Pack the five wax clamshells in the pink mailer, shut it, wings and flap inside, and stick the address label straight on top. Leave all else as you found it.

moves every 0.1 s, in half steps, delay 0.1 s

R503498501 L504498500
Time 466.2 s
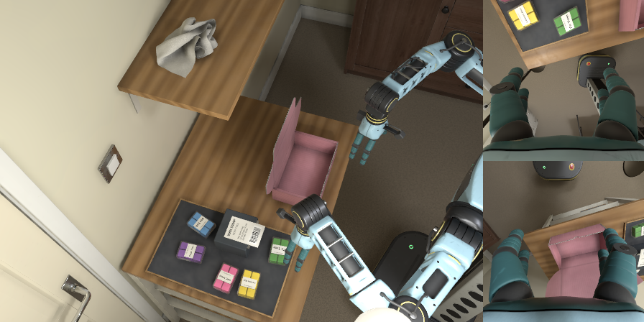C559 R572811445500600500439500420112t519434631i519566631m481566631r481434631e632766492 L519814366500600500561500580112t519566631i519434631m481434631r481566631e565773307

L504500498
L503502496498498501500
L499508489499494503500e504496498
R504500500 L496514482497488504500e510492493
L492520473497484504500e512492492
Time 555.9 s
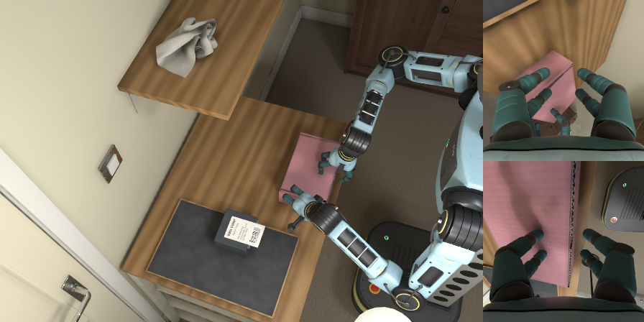C559 R550856446478597508591523466056t519464631i519536631m481536631r481464631e600795508 L515846415464570562441432543037t518527631i519473631m481473631r481527631e591836340

R503498501 L474500439516474543500t500495499i500508498m500509498r500491498
R503480501500500500500 L475500439516474543500t500499500i500501500m500501500r500499500
R503456501502500504500 L475502439518474542500t500495499i500508498m500508498r500492498
R501438506503500505500t500504500i500496500m500496500r500504500 L475504439516474543500t500500501i500499500m500500501r500500501
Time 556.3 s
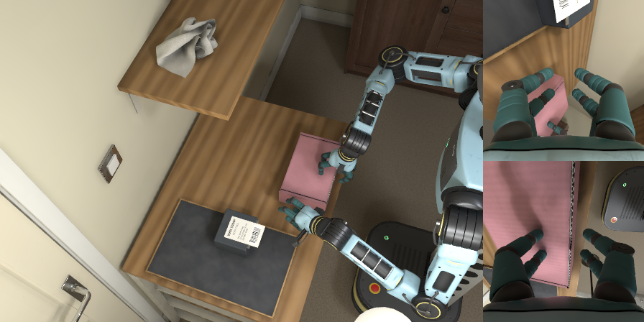C559 R550856446478597508591523466056t519463631i519536631m481536631r481464631e600796508 L511846406442554561453417529030t518524631i519478630m481478631r481522630e603837334

R491432528503500507500t500507499i500490499m500490499r500510499 L475506439516474543500t500496499i500506499m500507499r500494499
R477436555504500509500t500501500i500500501m500500501r500501500 L474506439516474543500t500501500i500497501m500497501r500503501
R461448585503500512500t500498500i500503500m500503500r500497500 L474508439516474543500
R448456609504500514500 L474508441518472542500t500502501
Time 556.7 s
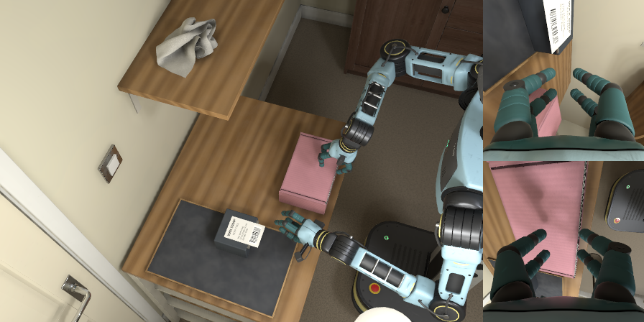C559 R548846451475596510590527466048t519467631i519532631m481531631r481469631e600792511 L506846397425534556470406516025t518522630i519480630m481481631r481520630e615836332

R443462622504500514500 L474510441518474542500i500498501
R441464623506500513500m500501500 L476508445516474539500
R451468607505500511500 L482508453511480532500
R462476584504500509500 L488504466508484523500
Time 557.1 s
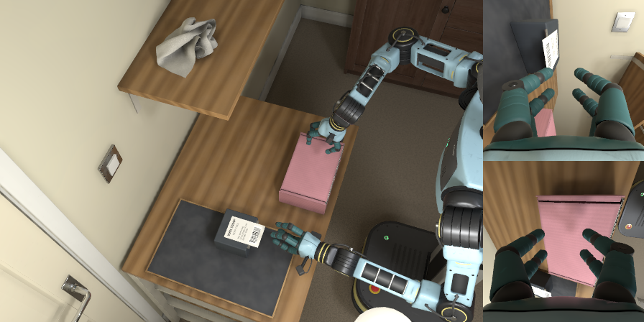C559 R539840469468594512588534467054t519465631i519535631m481535631r481465631e606787519 L501847388413512548489401505030t518523631i519477631m481477631r481523631e619835330

R476484553503500507500 L495502480505490515500
L498500490
hold
hold
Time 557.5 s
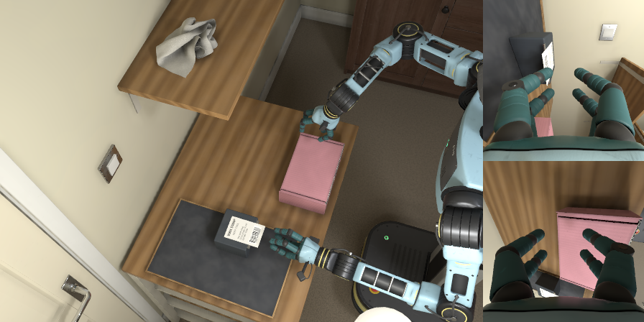C559 R535838477465593513587537468054t519465631i519535631m481535631r481465631e610785522 L500848384410503543497400502030t518523631i519477631m481477631r481523631e619835330

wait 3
R503498501 L503498501
R504500503 L502498504
hold
hold
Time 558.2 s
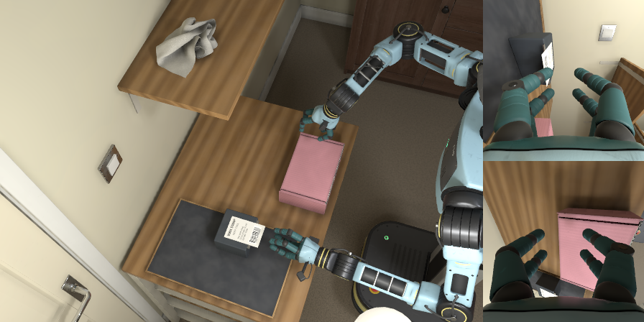C559 R535838478465593513587538468054t519465631i519535631m481535631r481465631e610785523 L500848384410503543497400502030t518523631i519477631m481477631r481523631e619835330

hold
hold
L499506503
L494514505
L484530512
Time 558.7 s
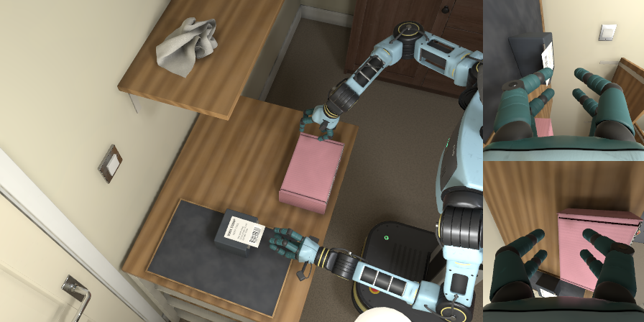C559 R535838478465593513587538468054t519465631i519535631m481535631r481465631e610785523 L500848385410503543498400502030t518523631i519477631m481477631r481523631e619835331

L475542516t500495500i500505500m500505500r500495500
L466546521
L460544523499498498500t500494500i500505500m500505500r500495500
R502498499 L458532524t500495500i500505500m500505500r500495500
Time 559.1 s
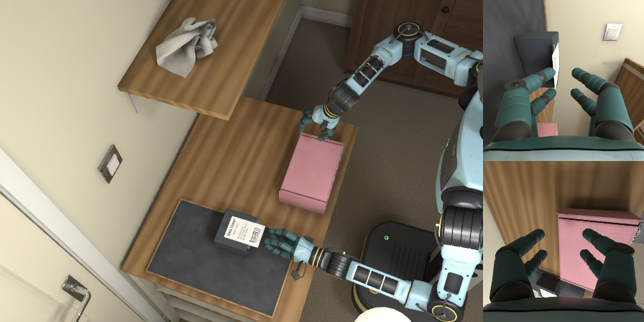C559 R535838478465593513587538468054t519465631i519535631m481535631r481465631e610785523 L495854387410503543498400502022t518519631i519481631m481481631r481519631e614836332

L460518523t500495500i500505500m500505500r500495500
L467508518t500494500i500505500m500505500r500495500
L474502515t500495500i500505500m500505500r500495500
L484500508t500494500i500505500m500505500r500495500
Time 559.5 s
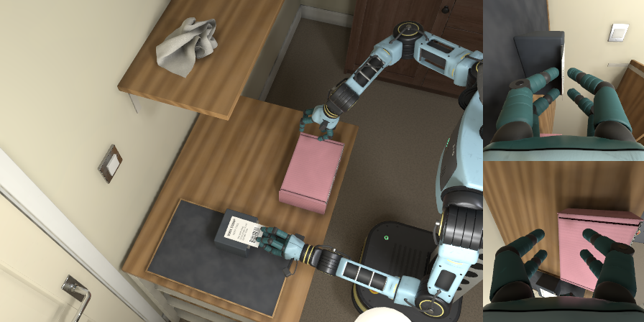C559 R535838478465593513587538468054t519465631i519535631m481535631r481465631e610785523 L489857391409503542497400502010t518512631i519486631m481487631r481514631e607838336

Lt500494500i500505500m500505500r500495500
Lt500494500i500505500m500505500r500495500
Li500505500m500505500r500495500
Lt500498499i500501499m500501499r500499499
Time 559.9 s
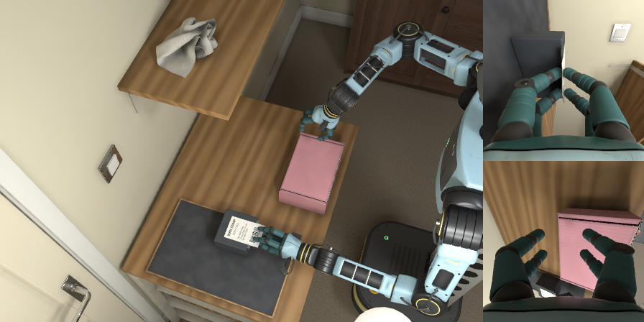C559 R535838478465593513587538468054t519465631i519535631m481535631r481465631e610785523 L487858391409504542497400502000t518506632i519491631m481492631r481508631e605838337

Lt500494497i500508496m500507497r500493497
L501500502t500490494i500515492m500514492r500486493
Lt500487493i500520489m500518490r500483490
Li500518490r500484491
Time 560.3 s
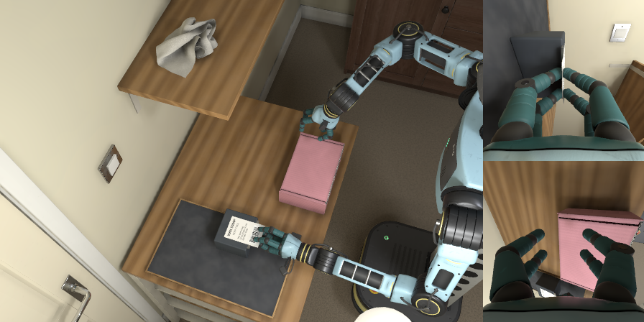C559 R535838478465593513587537468054t519465631i519535631m481535631r481465631e610785523 L487857392409504542497400502000t518505631i519493631m481494630r481506630e605838337

Li500517491
L503498501t500488494r500485492
L504490500
L508480498
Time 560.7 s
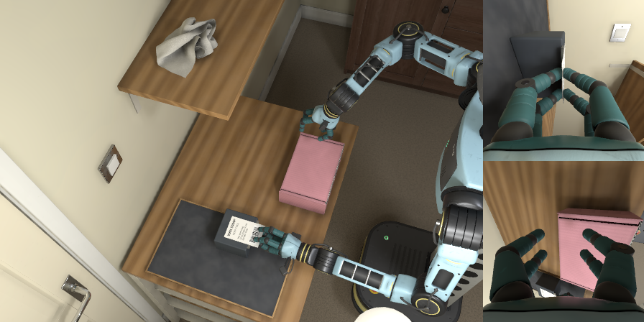C559 R535838478465593513587538468054t519465631i519535631m481535631r481465631e610785523 L487857392409504542497400502000t518504631i519493630m481494630r481505630e605838337

L514460496500504500500
L521442492498508501500
L526420490496518500500
L532412494495528498500
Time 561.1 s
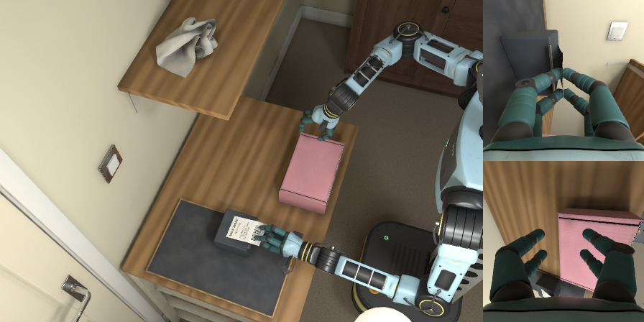C559 R535838478465593513587538468054t519465631i519535631m481535631r481465631e610785523 L489852391410504544497400503000t518504631i519493630m481494630r481505630e607838336

L537418509491538495500
L543436526488546494500
L546460547487552495500
L551478560487554495500
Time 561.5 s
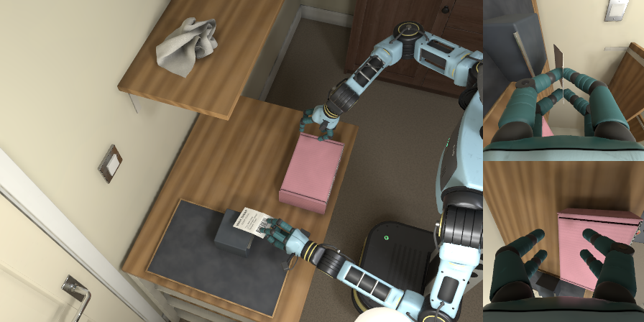C559 R535838478465593513587538468054t519465631i519535631m481535631r481465631e610785523 L494841392418508557496400507000t518504631i519493630m481494630r481505630e604830321

L551492566486556493500
L550498563485554492500
L546502556485552492500
L545504549483552492500
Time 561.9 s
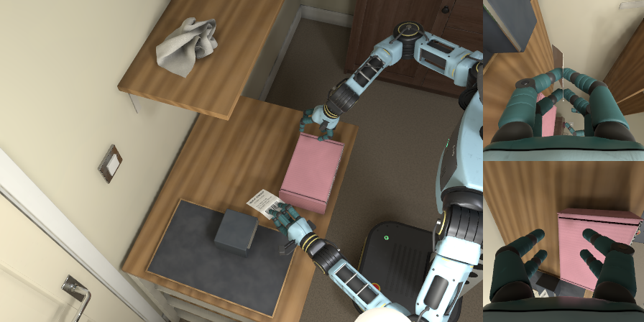C559 R535838478465593513587538468054t519465631i519535631m481535631r481465631e610785523 L502838405441514579497401516000t518504631i519493630m481494630r481505630e586811307

L545502549483552492500
L546500551483552492500
L547500557483554492500e419422540
L547502562483554492500e417426555
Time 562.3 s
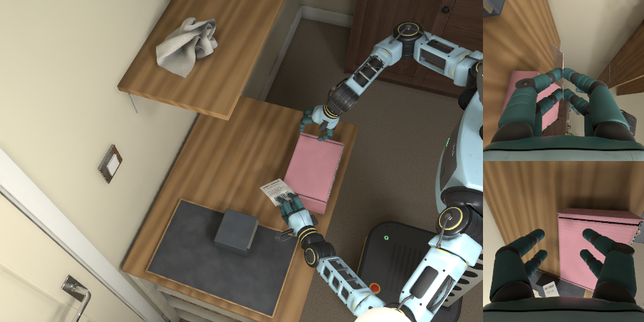C559 R535838478465593513587538468054t519465631i519535631m481535631r481465631e610785523 L508839413461521590498402522000t518504631i519493630m481494630r481505630e570794308

L546502565481556493500e418426565
L545502563481556493500e418422579
Re498494501 L543500564482556495500e424424591
L543498564482554495500e428428600
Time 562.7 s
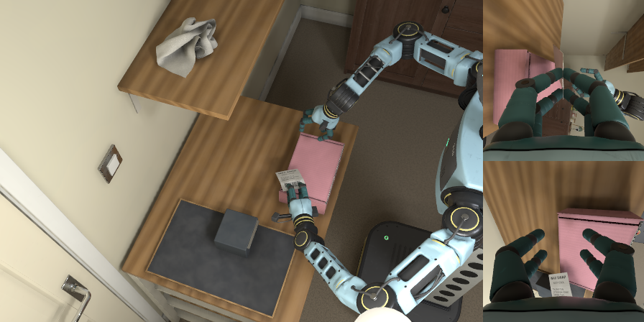C559 R535838478465593513587538468054t519465631i519535631m481535631r481465631e610785523 L516839424489529595502404529000t518504631i519493630m481494630r481505630e558784316

L542498566482554495500e434436609
L545498567482552495500e445444617
R501500497 L543502568482550495500e452460618
R499502494 L541506563485546496500e464470616
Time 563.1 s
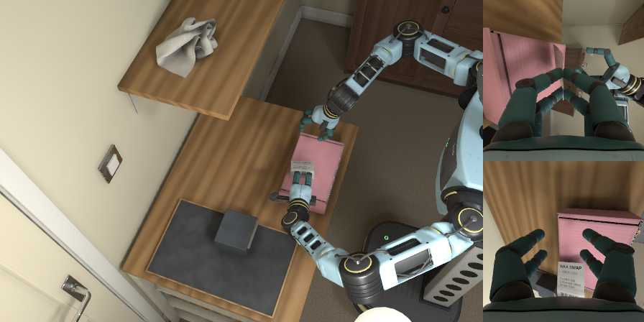C559 R535838478465593513587538468054t519465631i519535631m481535631r481465631e610784523 L524840435520537591509407536000t518504631i519493630m481494630r481505630e548774331

R494510478 L536522552489538496500
R489518463 L526538536492528497500
R484524448 L517550523
R482526442 L509552509497508499500
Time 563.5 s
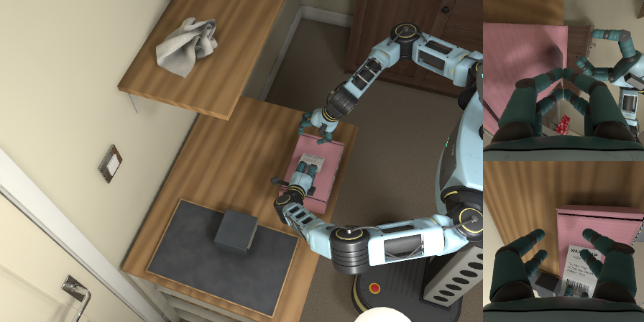C559 R534839475465593513587537468054t519465631i519535631m481535631r481465631e608785521 L529842442537542583514409539000t518504631i519493630m481494630r481505630e543771347

R485522450 L504544503
R491516462 L503530501
R497510479
hold
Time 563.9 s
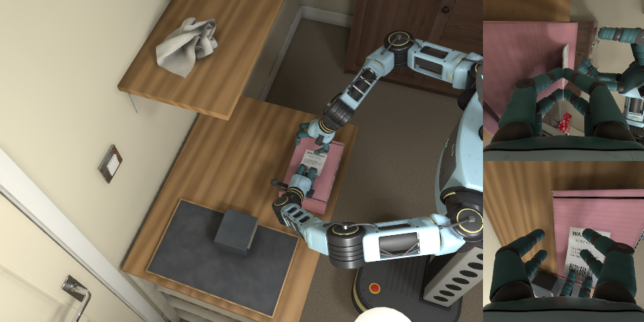C559 R531843467465593513587537468054t519465631i519535631m481535631r481465631e603788516 L530850443540542581515409540000t518504631i519493630m481494630r481505630e543776352

hold
hold
R502498499 L502500499
hold
hold
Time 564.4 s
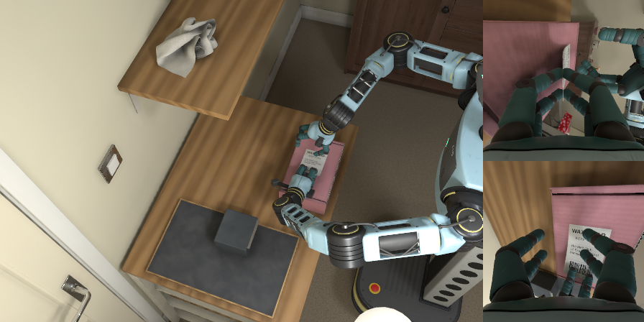C559 R531844466465593513587537468054t519465631i519535631m481535631r481465631e603788515 L530850444540542581515409540000t518504631i519493630m481494630r481505630e543777352

hold
R498508496
R497520493
R494536492
R494546492 Lt500491495i500514493m500512494r500489494
